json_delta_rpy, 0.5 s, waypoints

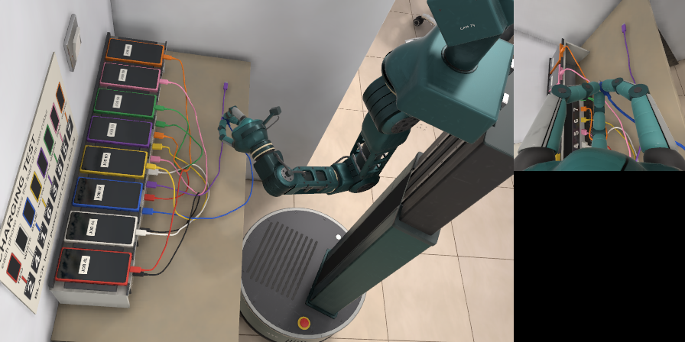R 424 9 133, 73 -48 -49, -41 27 -87, 7, tips 0 -8 149, 12 7 151, -12 7 151. Base. Camera 205 733 1228, 7 -49 -87, -89 -41 17

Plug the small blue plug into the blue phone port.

{"arm": {"position": {"x": 78.3, "y": 81.4, "z": 31.4}, "rotation": {"roll": -6.0, "pitch": -7.1, "yaw": 35.3}, "grip": 0.00, "thumb": {"thumb_x": 0.0, "thumb_y": 0.1, "thumb_z": -0.1}, "index": {"index_x": -7.2, "index_y": -3.5, "index_z": -3.6}, "middle": {"middle_x": 7.3, "middle_y": -4.6, "middle_z": -3.8}}, "base": {"forward": -0.1, "left": 0.0, "turn_left": 0.0}}
